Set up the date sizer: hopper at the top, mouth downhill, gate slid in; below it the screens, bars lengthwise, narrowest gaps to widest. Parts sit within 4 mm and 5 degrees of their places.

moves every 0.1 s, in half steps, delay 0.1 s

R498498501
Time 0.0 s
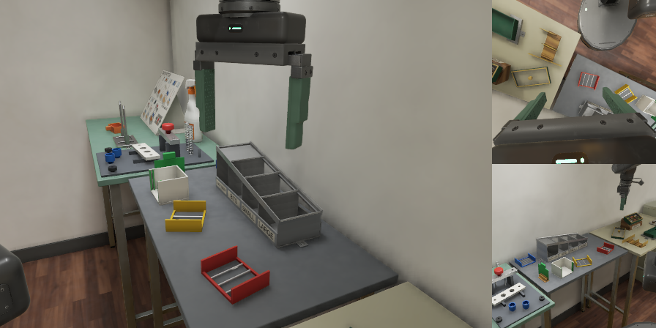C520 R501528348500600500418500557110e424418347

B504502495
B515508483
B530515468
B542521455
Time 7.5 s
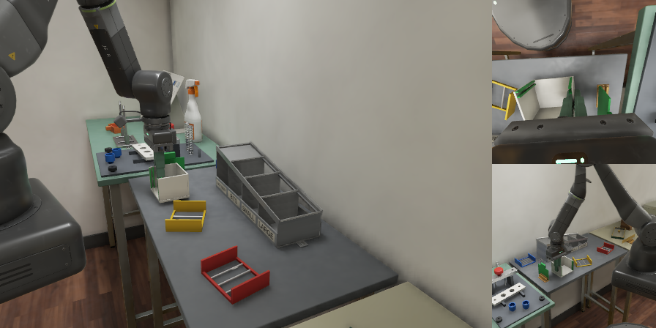C520 R445584464500600500452500587004e420438437

R523402495503440494500
R535404493506428494500
R550414490507424496500
R559426489507422496500
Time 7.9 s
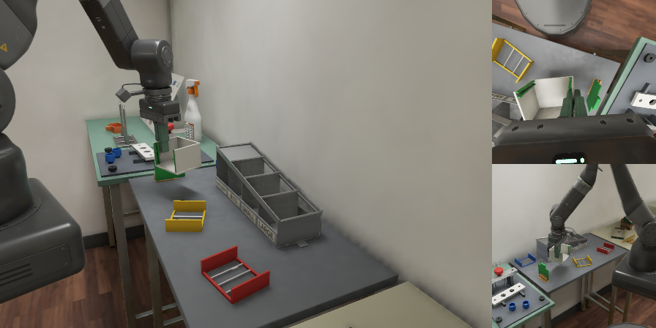C520 R451564463503600504418500557003e418427420

R568440486507422496500
R575452485509422497500
R585464484510422499500
R596478481510422499500
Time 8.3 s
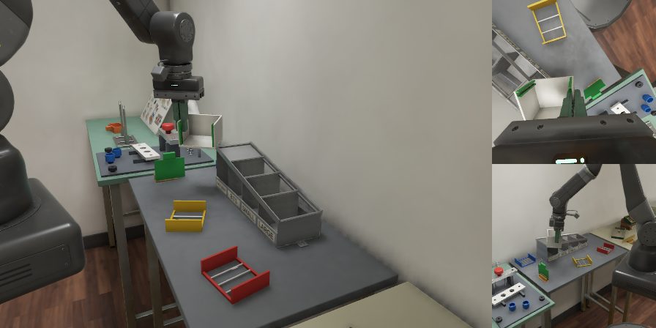C520 R466552460500599512400499503003e424424411

R598496480508432500500
R592516482506448500500
R571528489503466500500
R541532496
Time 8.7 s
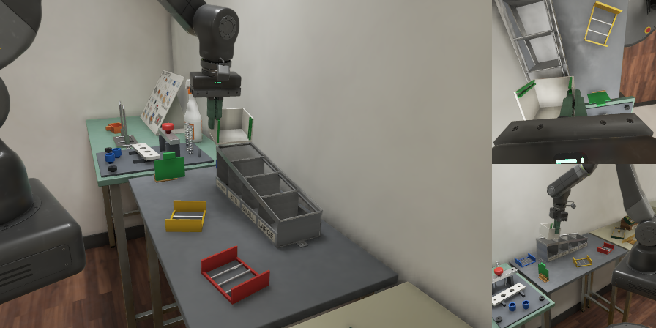C520 R486553457493599515408499460003e438429412

R516524499
hold
R499500499
R499498499
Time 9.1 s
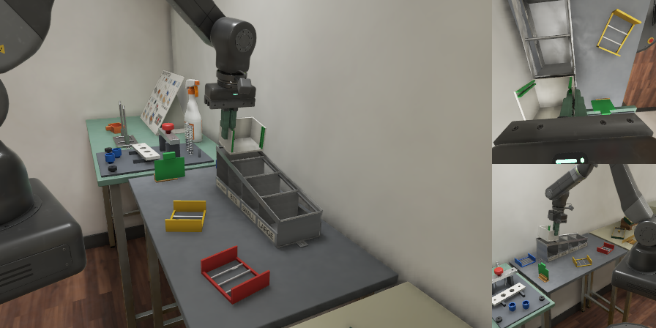C520 R490558457492599515410500457003e441431414

hold
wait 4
R499510501501500499500
R497522506
R497524506501498499500
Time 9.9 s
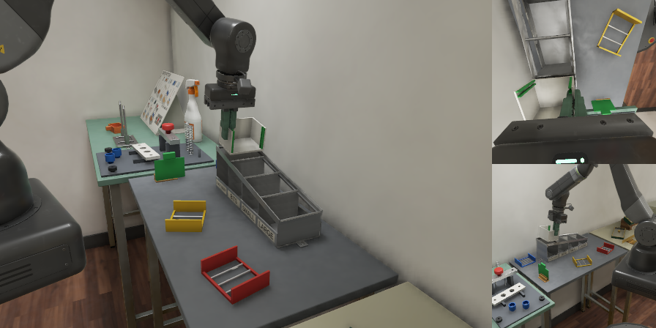C520 R490559457493599516410500457003e442432415

R497518503
R497510500
hold
hold
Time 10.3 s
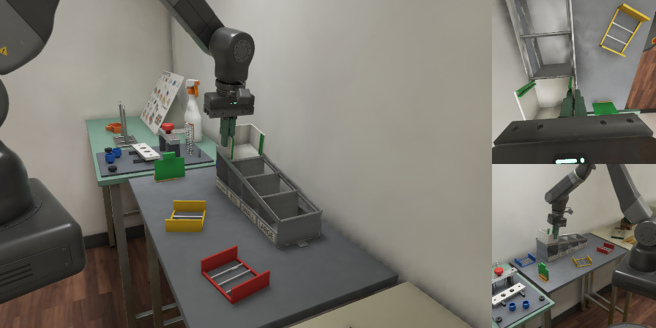C520 R489563458493598516410501456003e443433417

hold
R499500499500500500540
R499500499500500500540
R499500499500500500540
R499500499500500500540
R499498499500500500528
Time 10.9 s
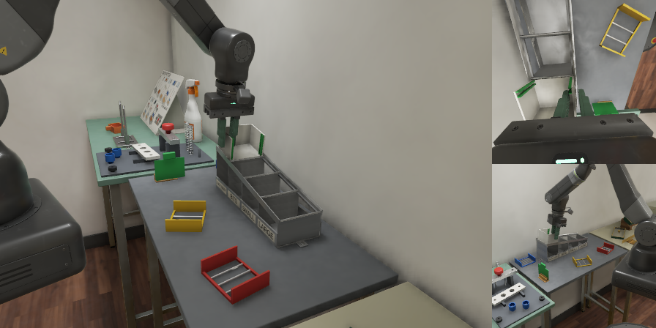C520 R489563458493598516410500456039e443434417

hold
hold
hold
R499496499
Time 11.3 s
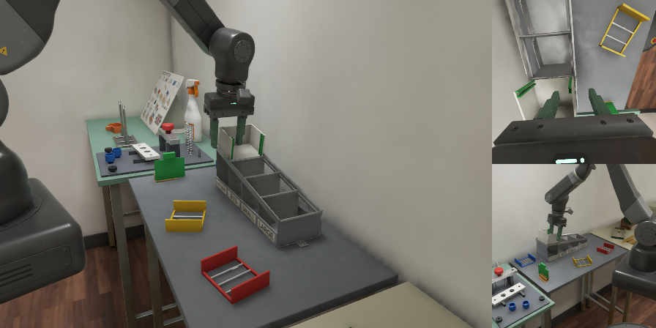C520 R489563458493598516410500456056e443434417

R501476496
R500454494
R489436497499500499500
R469434508497500497500
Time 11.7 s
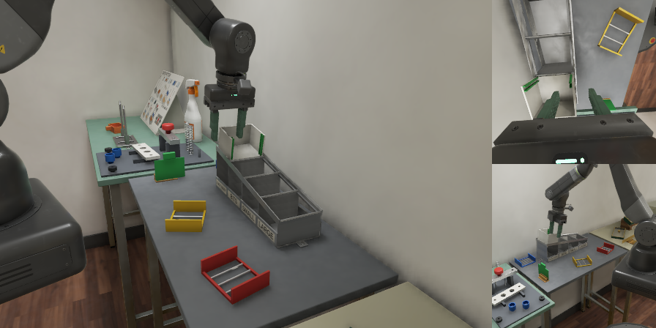C520 R489555457493599515410501456056e439430413

R438450531493500496500
R409472550490500496500
R393498560489500497500
R392516561487500496500
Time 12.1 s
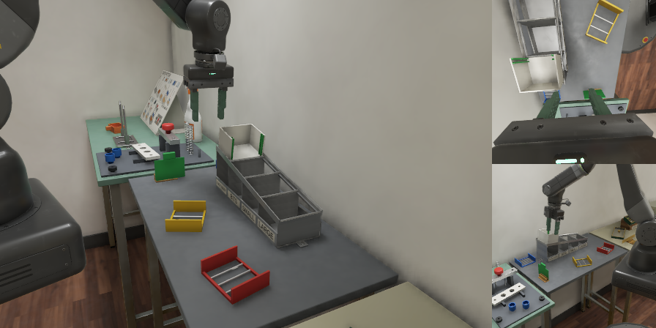C520 R472548467496600509410500456056e426426414

R396534560489500494500
R405548557490500496500
R422564546492500497500
R442574535
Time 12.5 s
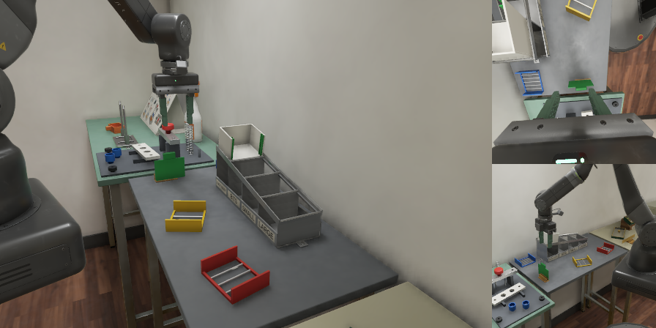C520 R452558479500600501410500456056e418431427

R466564517499500499500
R486544506
R497522500
hold
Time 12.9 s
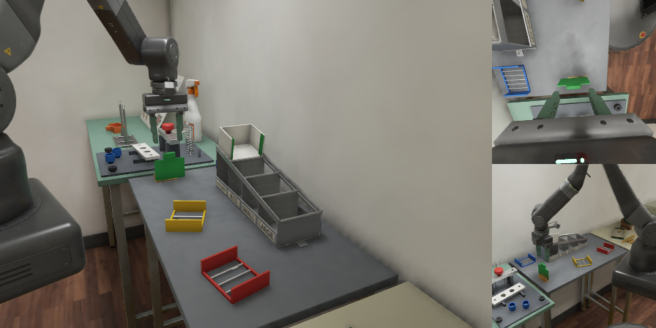C520 R447569482501600499410500456056e417436435

R500498497
hold
hold
R500512497
R503528497501500501500
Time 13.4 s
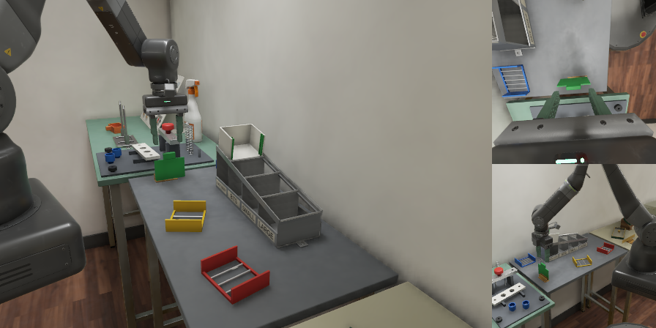C520 R447570482500600500410500456056e417437435

R503540497
R501540499
R497534497
R499524499
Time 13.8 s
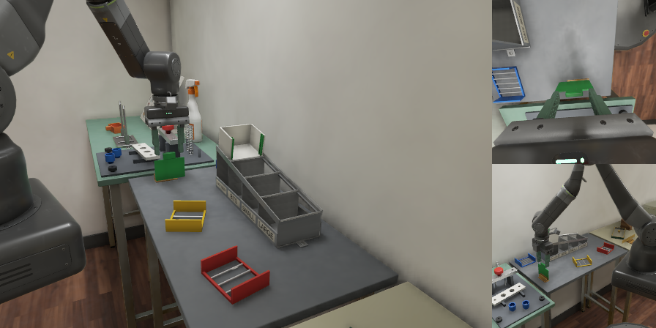C520 R447578482500600500410500456056e419441441

R500512497
hold
R500498497
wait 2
R500498497500500500460
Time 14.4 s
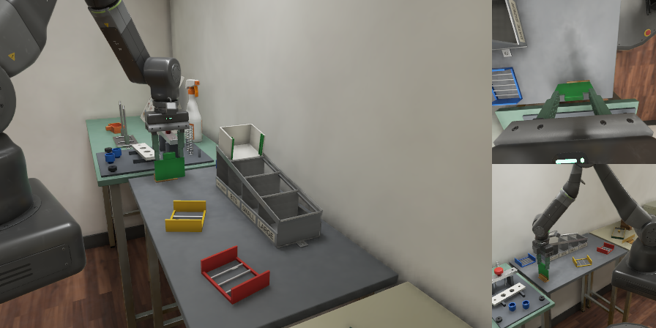C520 R447580482500600500410500456056e419442442

R500498497500500500460
R499498499500500500460
hold
R500498497500500500465
hold
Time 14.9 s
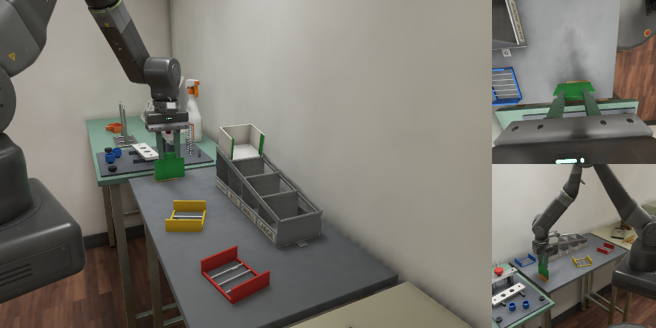C520 R447580482500600500410500456034e419442442

R500488497
R499470499
R500450497
R501436496501500501500
R510420493
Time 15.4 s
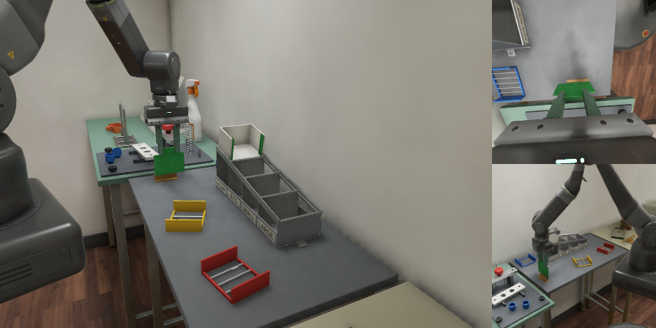C520 R447572482500600500410500456034e418437436

R521402487504500501500
R540394478506500503500
R558398468507500504500
R575410460507500504500
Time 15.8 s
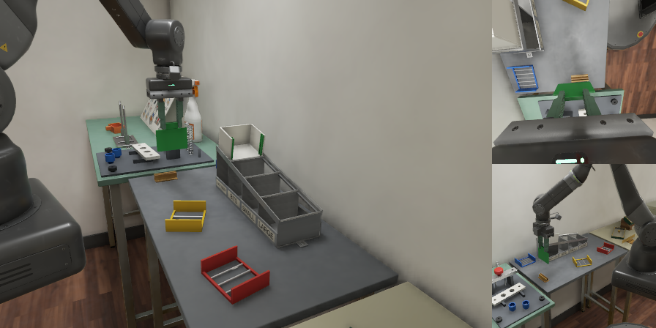C520 R454552478498600504410500456034e419427420

R587422454508500503500
R594438450508500503500
R601452446508500503500
R605468444507502504500
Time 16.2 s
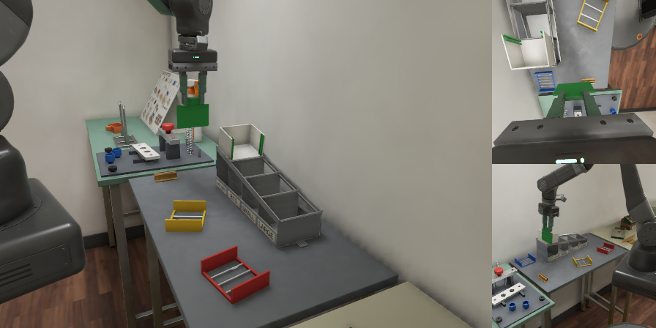C520 R473537469495599510410500456034e425423409

R608478444507502504500
R604492446507500501500
R594508450
R572520462
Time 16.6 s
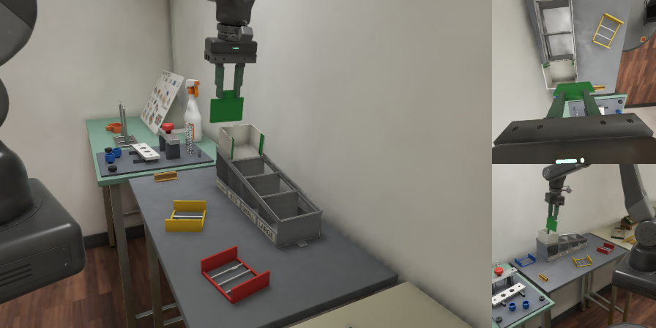C520 R495534457492599515410500457034e436425405

R544526479500500500500
R518522490
hold
hold
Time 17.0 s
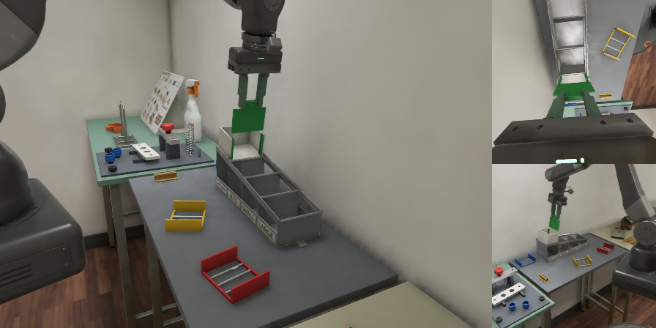C520 R504538453492598515410500456034e441428407

R497498500
hold
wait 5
R497498500
hold
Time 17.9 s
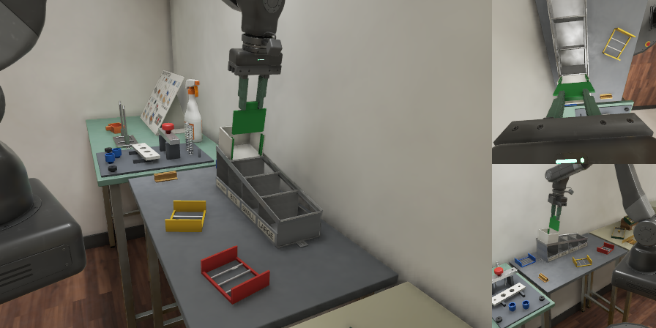C520 R504538453492599515410500456034e441428407

hold
hold
R499504501
R499512504
R499516504
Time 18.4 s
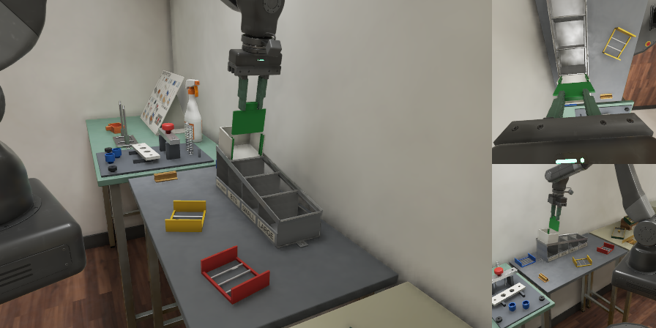C520 R504540454492599515410500456034e442429407

R499516501
R496520501
R494526503
R496532504
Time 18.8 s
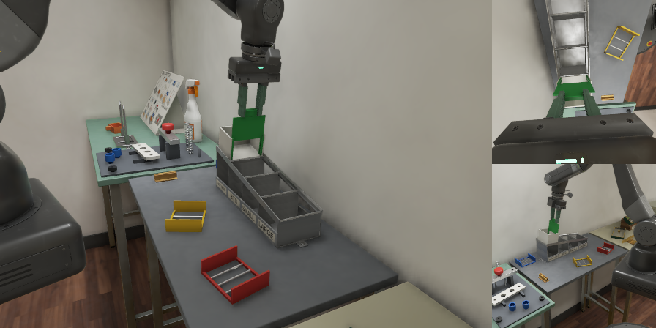C520 R503544455492599515410500456034e443430409

R497534506
R496536504
R496534504
R497526503
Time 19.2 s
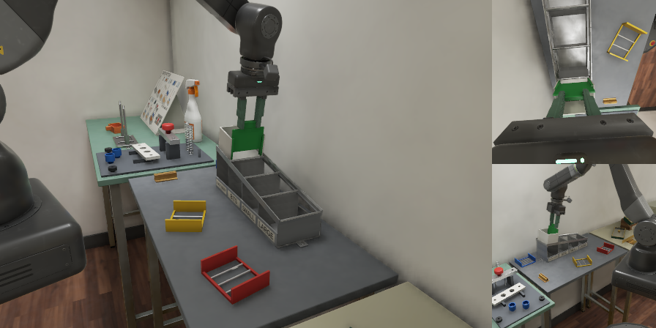C520 R503552456492599515410500456034e446433413

R497518503
R497508500
hold
hold
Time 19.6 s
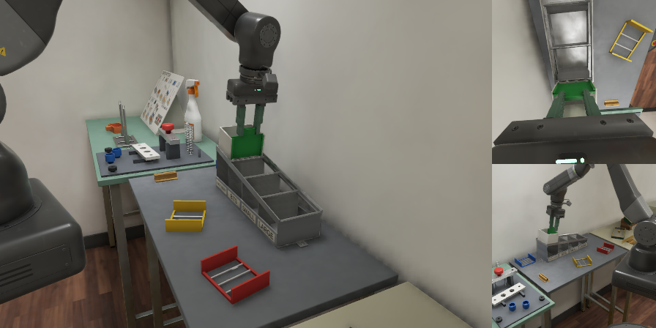C520 R503555456492599515410500456034e447434414

R499500499500500500523
hold
hold
hold
R499498499
